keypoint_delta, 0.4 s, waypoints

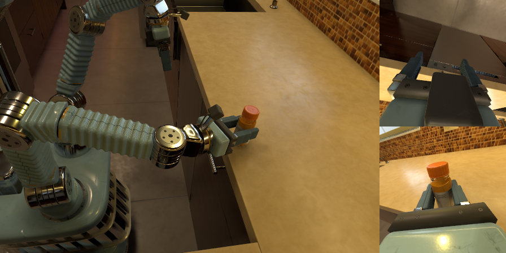R 175 477 523, 86 14 49, 49 0 -87, 42. L -49 499 864, 17 98 -3, -20 6 98, 94. Camera 1441, 5 68 73, 100 -7 0

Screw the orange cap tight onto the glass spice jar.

R501501500490499516508500485 L500500500
